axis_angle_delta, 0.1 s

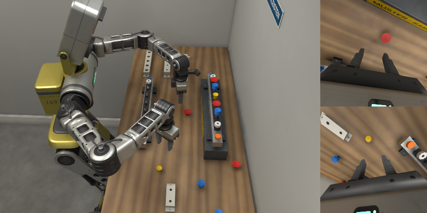R 398 -261 133, 0 0 -100, -72 69 0, 46. L 493 60 93, -1 0 -100, 2 -100 0, 54. Base. Camera 354 -1013 1113, 3 70 -71, 100 -5 -2

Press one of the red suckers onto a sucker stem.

right position: 2.0 -3.1 0.3; rotation: 0.00 0.00 1.00 9.5
left position: 3.1 -2.8 -2.8; rotation: -0.01 -0.10 1.00 5.0
base: 0.0 0.0 0.0
